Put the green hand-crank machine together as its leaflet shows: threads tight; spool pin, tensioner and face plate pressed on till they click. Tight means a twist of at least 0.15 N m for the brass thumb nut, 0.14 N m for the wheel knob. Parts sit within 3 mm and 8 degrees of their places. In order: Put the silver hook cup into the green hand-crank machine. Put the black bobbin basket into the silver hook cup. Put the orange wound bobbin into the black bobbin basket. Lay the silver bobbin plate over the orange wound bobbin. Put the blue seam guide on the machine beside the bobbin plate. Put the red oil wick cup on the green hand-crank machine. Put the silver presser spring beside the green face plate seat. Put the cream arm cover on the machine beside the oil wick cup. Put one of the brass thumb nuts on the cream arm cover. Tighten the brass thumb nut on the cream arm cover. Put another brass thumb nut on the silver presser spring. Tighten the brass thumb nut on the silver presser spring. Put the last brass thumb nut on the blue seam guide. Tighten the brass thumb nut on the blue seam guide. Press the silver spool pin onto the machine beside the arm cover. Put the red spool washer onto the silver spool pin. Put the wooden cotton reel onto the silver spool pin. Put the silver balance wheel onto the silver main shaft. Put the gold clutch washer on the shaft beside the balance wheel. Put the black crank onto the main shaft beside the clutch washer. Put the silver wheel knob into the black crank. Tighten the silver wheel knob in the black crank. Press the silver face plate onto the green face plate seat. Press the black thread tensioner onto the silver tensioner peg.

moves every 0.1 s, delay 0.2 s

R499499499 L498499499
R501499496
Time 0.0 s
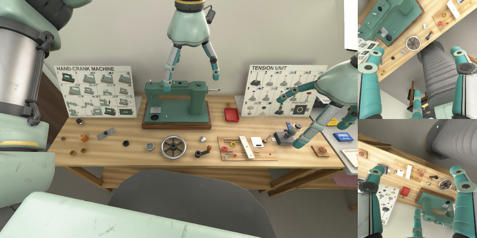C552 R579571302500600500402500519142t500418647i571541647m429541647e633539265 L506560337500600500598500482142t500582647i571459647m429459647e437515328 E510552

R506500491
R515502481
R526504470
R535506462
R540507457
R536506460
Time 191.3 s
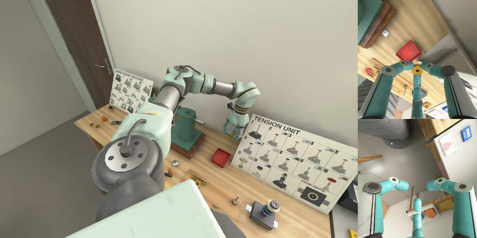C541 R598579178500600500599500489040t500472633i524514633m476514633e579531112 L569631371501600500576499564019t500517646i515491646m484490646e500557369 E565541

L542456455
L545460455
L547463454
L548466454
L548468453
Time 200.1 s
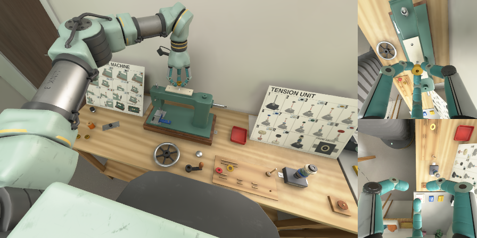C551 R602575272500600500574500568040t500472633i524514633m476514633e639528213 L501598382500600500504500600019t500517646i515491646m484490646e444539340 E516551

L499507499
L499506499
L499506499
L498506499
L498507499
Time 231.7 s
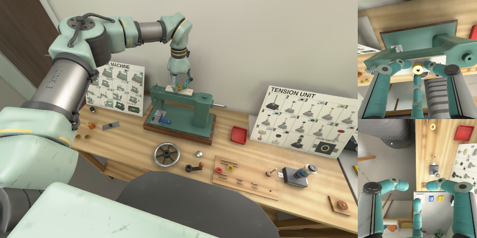C551 R602575272500600500574500568040t500472633i524514633m476514633e639528213 L501604382500600500598500518030t500523646i520489647m480489646e444538340 E516551

L498499499501423500500
L499499498500422500500
L499499498500422500500
L499499498500422500500
L499499499500423500500
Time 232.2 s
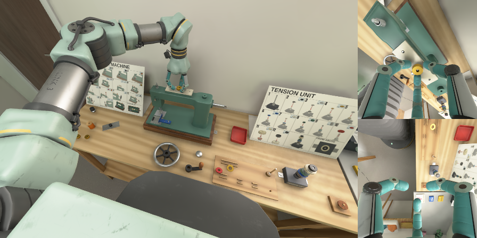C551 R602575272500600500574500568040t500472633i524514633m476514633e639528214 L501604382500600500534500594030t500523646i520489647m480488646e443540340 E516551

L498499499500423500500
L498499499500423500500
L498499499500422500500
L499499499500422500500
L499499499501422500500
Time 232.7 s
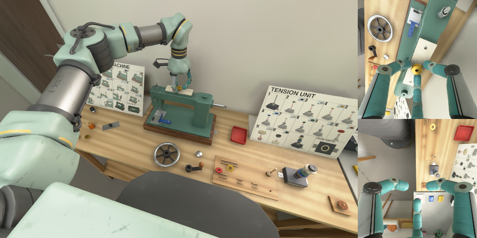C551 R602575272500600500574500568040t500472633i524514633m476514633e639528213 L501604382500600500436500577030t500523646i520489647m480488646e443543341 E516551

L499499499500422500500
L499498499500423500500
L498499499500424500500t500497500i496502500m503502500
L498499499500431500500t500496500m504502500
L498499499500444500500t500496500i495502500m504502500
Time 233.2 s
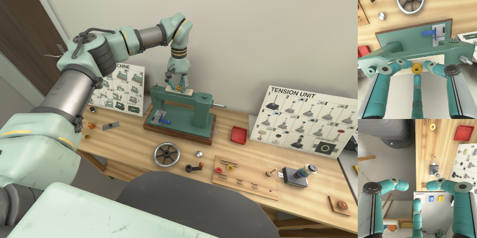C551 R602575272500600500574500568040t500472633i524514633m476514633e639528213 L501604382500600500401500484030t500523646i520489647m480489646e443547341 E516551

L498499499500475500500t500496500i499500500m504502500
L498499499500508500500t500496500m504502500
L499499499500540500500t500501500i498501499m501500500
L499499499500560500500t500496498i491505496m506504497
L499499499500571500500t500492496i486508493m511506494
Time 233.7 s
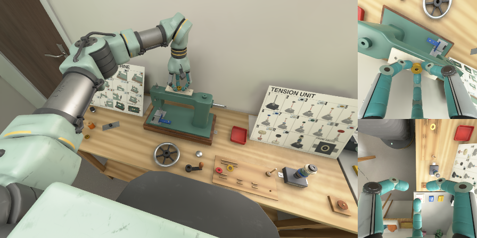C551 R602575272500600500574500568040t500472633i524514633m476514633e639528214 L501604382500600499418499442022t500518647i518490647m484491647e443549341 E516551

L498498499500575500500t500490496i486510493m513507493
L498498499500577499500t500489495i486511492m514507492
L498498499500578499500t500488494i485512491m516507491
L498498499500578500500
L498498499500578500500
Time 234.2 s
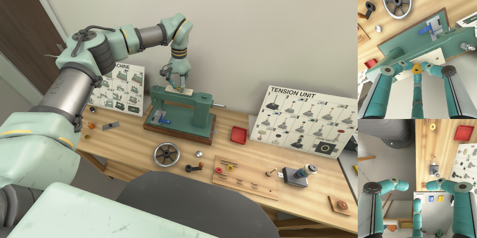C551 R602575272500600500574500568040t500472633i524514633m476514633e639528213 L501605382499600500405499532019t500517646i516490646m485492646e443545341 E516551

L498498499500578500500t500489495
L497498499500577500500
L497498499500577500500
L497498499500578500500
L497498499500578499500i487514492m518506491
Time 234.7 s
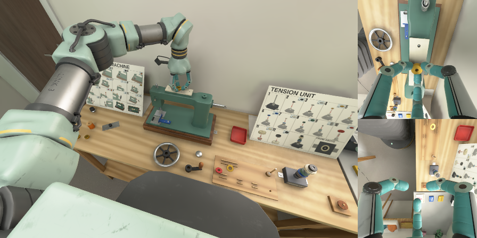C551 R602575272500600500574500568040t500472633i524514633m476514633e639528213 L501605382499600500480500598019t500517646i515490646m485492646e444541340 E516551

L497498499500578499500
L497498499500578500500i490517492m520502491
L497498499500578500500i491519491m521499491
L498498499500578500500m523496491
L498498499500578500500
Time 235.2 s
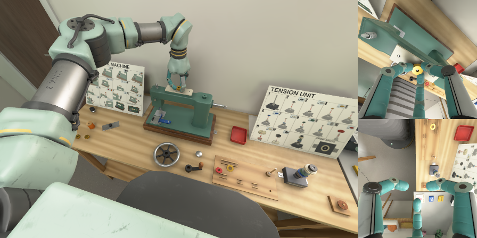C551 R602575272500600500574500568040t500472633i524514633m476514633e639528214 L501605382500600500574500567019t500517646i513489646m482498646e443539340 E516551

L497498500500579500500i492519491m522495491
L497498500500579500500
L497498499500579499500
L497499500500578499500i487511492m522497491
L497499500500578500500t499488494i486506494m520503491
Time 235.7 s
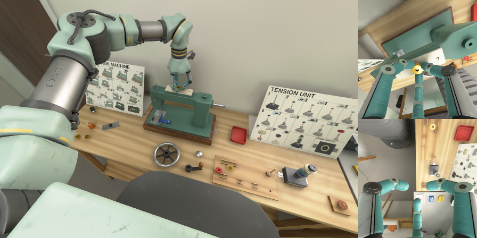C551 R602575272500600500574500568040t500472633i524514633m476514633e639528214 L501604382500600500595500469019t500517646i517495646m485492646e444536340 E516551

L497499499500577500500t499487494i486505494m517507491
L497499498500570500500m511511493
L497499498500559500500i489508494m509513493
L496499498500540500500i492510494m508515493
hold
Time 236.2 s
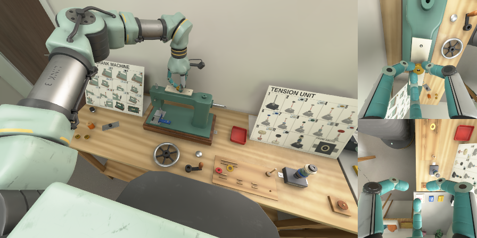C551 R602575272500600500574500568040t500472633i524514633m476514633e639528213 L501604382500600500525500403018t500519647i513493645m491486645e445534339 E516551

hold
hold
Li494514494m511512493
hold
L498499498t500485492m510513493
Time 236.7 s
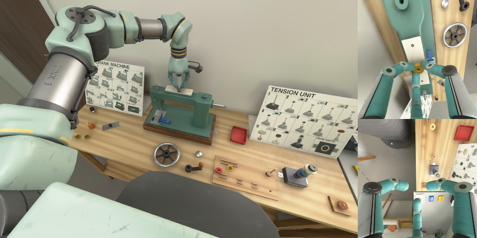C551 R602575272500600500574500568040t500472633i524514633m476514633e639528213 L501604382500600500499500400018t500520647i513491646m488489645e445534339 E516551

hold
L498499498
Li495513494m510513493
Lt500486494i495510496m509509495
Lt500494498i498504499m504505498
Lt500501500i501500500m500499500
Lt500502500i502499500m499499500
Lt500503500i503499500m497499500
Lt500504500i503499500m496499500
Li507498500m494498500
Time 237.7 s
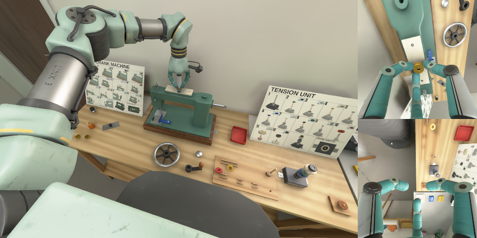C551 R602575272500600500574500568040t500472633i524514633m476514633e639528213 L501604383500600500499500400023t500523647i515490646m486488646e445534339 E516551

Li508497500m494499500
Li505498500
hold
hold
L498497499
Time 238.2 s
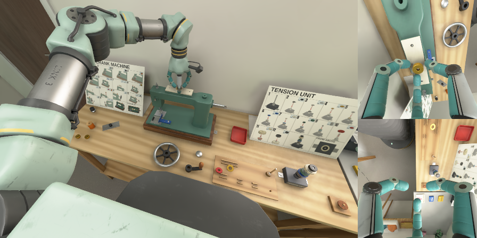C551 R602575272500600500574500568040t500472633i524514633m476514633e639528213 L501604382500600500499500400035t500526647i522487646m479487646e446534339 E516551

L497494498t500502499i502499500m497499500
L497487498
L497479498t500501500
L498476498
L498476498
L499483499
L499490499
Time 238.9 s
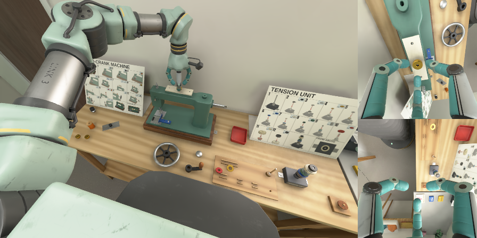C551 R602575272500600500574500568040t500472633i524514633m476514633e639528213 L501600382500600500499500400039t500528647i524486646m476486646e445531339 E516551

hold
hold
hold
hold
hold
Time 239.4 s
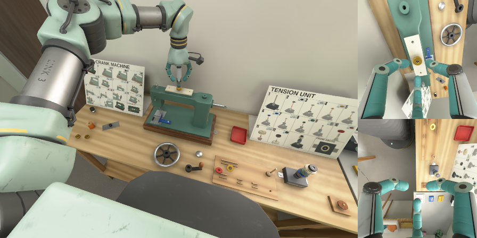C551 R602575272500600500574500568040t500472633i524514633m476514633e639528214 L501595382500600500499500400039t500528647i524486646m476486646e446529338 E516551

hold
hold
L498499499
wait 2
L490497498500499500500t500499499
L481495497500497500500t500495499i495503499m505502499
L463491495500493500500t500498500i498501500m502501500
L446490493500490500500t500497499i496502499m504502499
L433491491500487500500t500492497i491506496m509506496
L425494490500486500500t500501501i501500501m499500501
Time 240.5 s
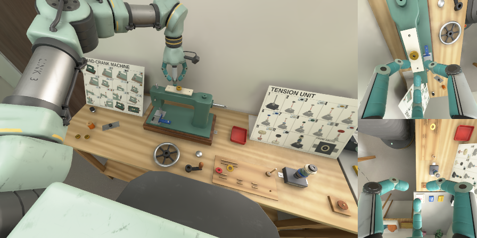C551 R602575272500600500574500568040t500472633i524514633m476514633e639528213 L494594382500600500503500400034t500525646i522487646m478487646e441528338 E516551

L423499489500486500500i503498502
L422505489500486500500t500505502
L423511488499486500500
L424515488499485500500
L425520487499485500500
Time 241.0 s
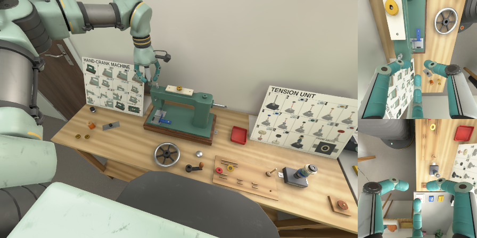C551 R602575272500600500574500568040t500472633i524514633m476514633e639528214 L466594379500600500521500402034t500525647i521488647m478488646e417526332 E516551

L426523487500485500500
L427527487500486500500
L428529487500486500500
L429531487500486501500
L430533486500486501500
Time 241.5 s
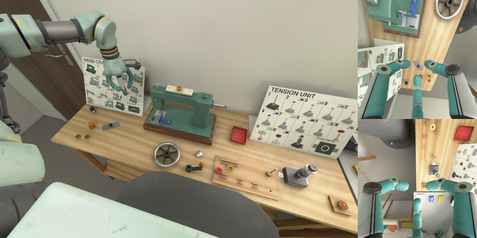C551 R602575272500600500574500568040t500472633i524514633m476514633e640528214 L438602375501600500540500408034t500525647i522487647m478488647e395532322 E516551

L431534485500485501500
L432536485500485500500
L433537485500485500500
L434539485500486500500
L435540485500486500500
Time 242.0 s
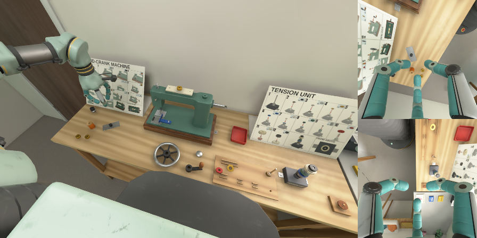C551 R602575272500600500574500568040t500472633i524514633m476514633e640528214 L411616371500600500557500418034t500525647i522487647m478488647e380541310 E516551

L436542485500486500500
L437544485500485501500
L438545484500485501500
L440546484501486501500
L441547484501486500500
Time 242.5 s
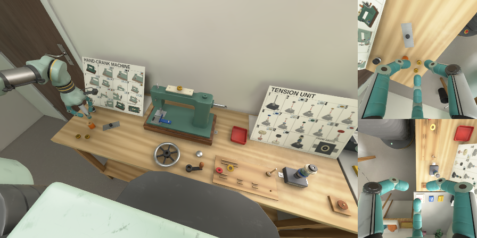C551 R602575272500600500574500568040t500472633i524514633m476514633e640528214 L386633366501600499572499431034t500525647i522487647m478488647e372550301 E516551

L444547484501488500500
L448546485501490501500
L460541488501493501500
L472534492
L485523495
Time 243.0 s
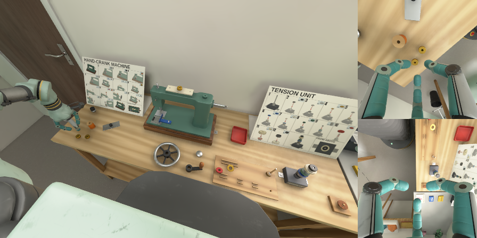C551 R602575272500600500574499568040t500472633i524514633m476514633e640528214 L363652361501600499583499444034t500525647i522487647m478488647e371557300 E516551

L493513497500499500500
hold
L500501499
hold
hold
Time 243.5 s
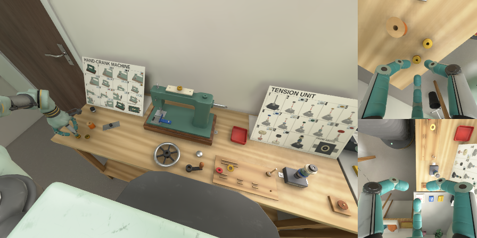C551 R602575272500600500574500568040t500472633i524514633m476514633e640528214 L358660360501600500584499446034t500525647i522487647m478488647e374562303 E516551

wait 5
L502498498
L503497498
hold
hold
L501498499
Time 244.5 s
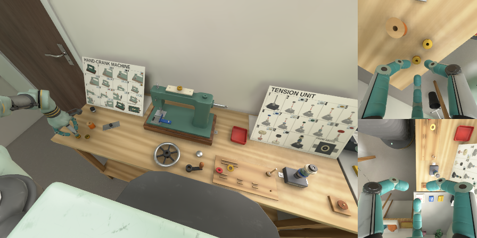C551 R602575272500600500574500568040t500472633i524514633m476514633e640528214 L358660360501600500584499446034t500525647i522487647m478488647e374562303 E516551

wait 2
L500502499
L500506500
L500513500501500501500
L501519501
L501523501
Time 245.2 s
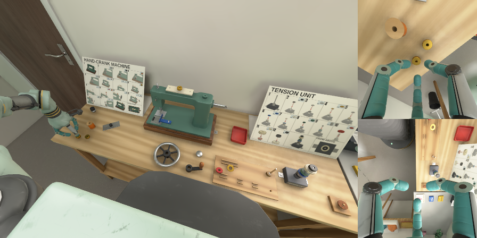C551 R602575272500600500574500568040t500472633i524514633m476514633e640528214 L358661360501600500584499446034t500525647i522487647m478488647e374563303 E516551

L500523500
L500518500
L500512499
L501506499
hold
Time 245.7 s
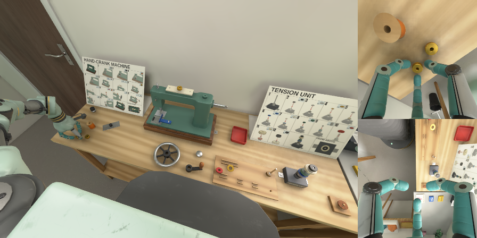C551 R602575272500600500574500568040t500472633i524514633m476514633e640528214 L358670360500600500584500446034t500525647i522487647m478488647e378569306 E516551

hold
hold
Lt500496500i496502500m504502500
Lt500495500i496503500
Lt500495500i496503500m504502500
Lt500495500i496503500m504502500
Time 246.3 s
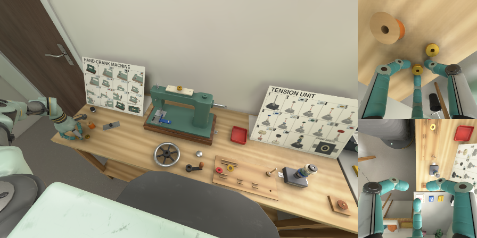C551 R602575272500600500574500568040t500472633i524514633m476514633e640528214 L358671360500600500584500446033t500525647i521487647m478488647e378570307 E516551

Lt500495500i495503500m504502500
Lt500495500i495503500m505503500
Lt500498499i497501499m503502499
Lt500495497i493504496m507504496
Lt500492496i489506494m511506494
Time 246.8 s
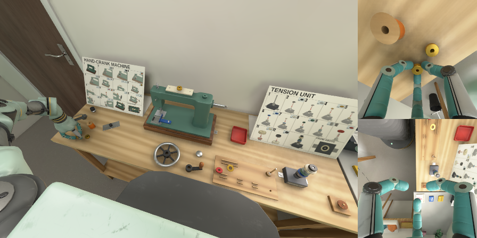C551 R602575273500600500574500568040t500472633i524514633m476514633e640528214 L358670361500600500584500446022t500518648i516491648m483490648e378570307 E516551

Lt500491496i489506494m511506494
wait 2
L500498499
L500495499
L502487499
L505478500
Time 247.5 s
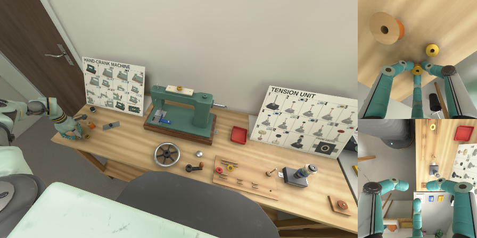C551 R602575272500600500574500568040t500472633i524514633m476514633e640528214 L358671360500600500584500446020t500518646i515492646m484490646e378570307 E516551

L515466503500502500500
L526457507500504500500
L538451511500506500500
L547448514500507500500
L553448515500507500500
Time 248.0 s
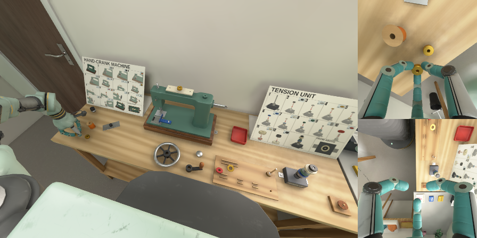C551 R602575272501600500574499568040t500472633i524514633m476514633e640528214 L362663361500600500583500445020t500518646i515492646m483490646e375563304 E516551

L556448516500508500500
L558449516500508500500
Re500499501 L559450517500508500500e511478515
L560452517500508500500
L560453517500508500500
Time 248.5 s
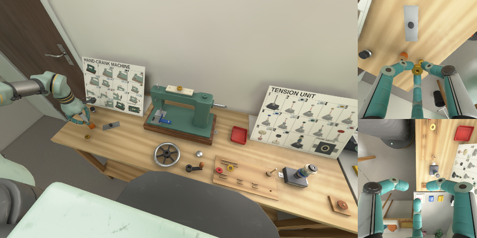C551 R602575272500600500574500568040t500472633i524514633m476514633e640528214 L382643367500600501578500437020t500518646i515492646m484490646e374554303 E516551

L561454517500508500500
L561455517500508500500
L562455517500508500500
L562456517500508500500
L563456517500508500500
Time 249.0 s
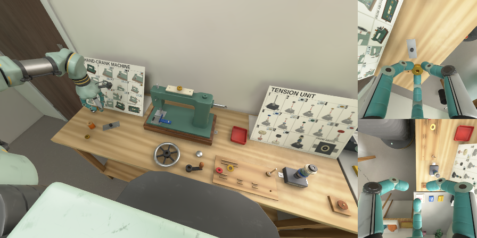C551 R602575272500600500574500568040t500472633i524514633m476514633e640528214 L405626374500600501570501429020t500518646i515492646m483490646e380546311 E516551

L563457517500508500500
L564458517500508500500
L565460517500508500500
L566461517500508500500
L567464517500508499500
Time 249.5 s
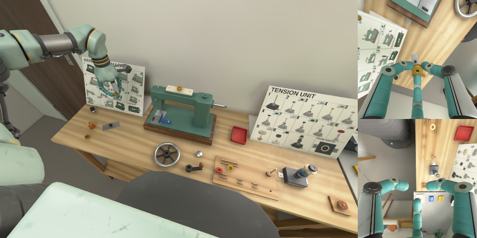C551 R602575272500600500574500568040t500472633i524514633m476514633e640528214 L429609381500600501562501422020t500518646i515492646m483490646e392538321 E516551

L568467517500508499500
L569471517500509499500
L567478516500508500500
L562486514500507500500
L549496510500505500500
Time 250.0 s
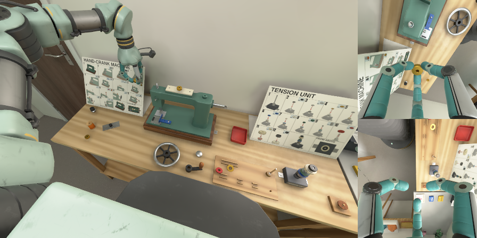C551 R602575272500600500574500568040t500472633i524514633m476514633e639528214 L455596388500600501553500415020t500518646i515492646m484490646e412530331 E516551

L533504507501504500500
L517507503
L506506501
hold
L499501499
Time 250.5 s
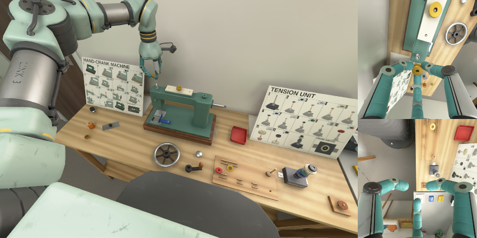C551 R602575272500600500574500568040t500472633i524514633m476514633e639528213 L474594392500600501547501412020t500518646i515492646m484490646e429529336 E516551

hold
hold
Li490505495m511507494
hold
hold
hold
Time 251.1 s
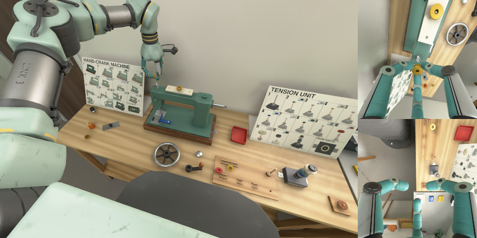C551 R602575272500600500574500568040t500472633i524514633m476514633e639528213 L474595392500600501547501411020t500518646i515491646m483491646e429530337 E516551

hold
L497499498
hold
L497499498
hold
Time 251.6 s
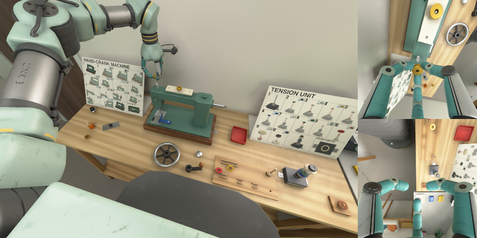C551 R602575272500600500574500568040t500472633i524514633m476514633e639528213 L474595392500600501547501411020t500518646i515491646m483491646e429530337 E516551

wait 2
L499500499
L499502498
L499504498
L499505498499500499500
L499506498
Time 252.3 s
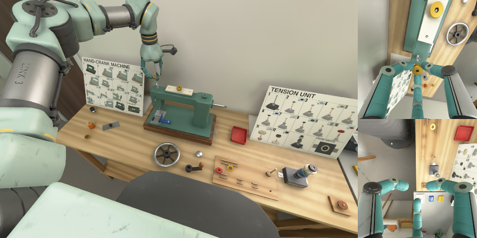C551 R602575272500600500574500568040t500472633i524514633m476514633e639528213 L474596392500600501547501411020t500518646i515491646m483491646e429530337 E516551

L499506499
L500507498
L500507498i491506495m511505495
L500507498
L499506498
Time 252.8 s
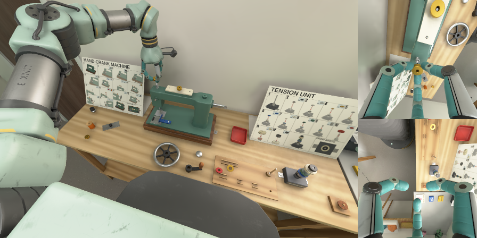C551 R602575272500600500574500568040t500472633i524514633m476514633e639528213 L474599392501600500547500412020t500518646i515491646m483491646e429532337 E516551

L499506499
L499506499
L499507499
L499507498
L499507498
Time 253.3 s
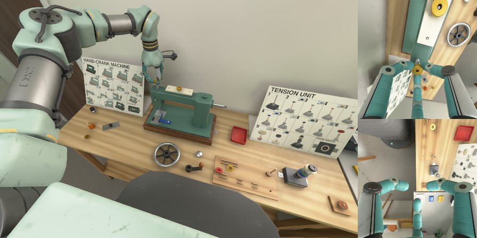C551 R602575272500600500574500568040t500472633i524514633m476514633e639528213 L474602392501600500547500411020t500518646i515492646m484490646e428534337 E516551

L499506498
L499505499
L499499499
hold
hold
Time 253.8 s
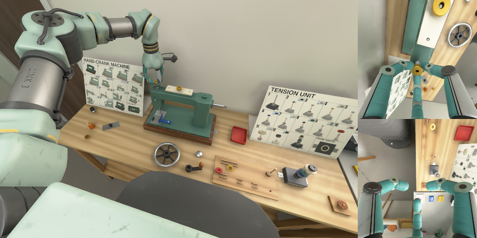C551 R602575272500600500574500568040t500472633i524514633m476514633e639528214 L474604392501600500547500412020t500517646i516492646m484490646e428535338 E516551

Li489505495m510507495
hold
hold
L498499499500510500500
L498499499500520500500i490504496m509506496
L498499499500528500500t500497499i497502499m503502499
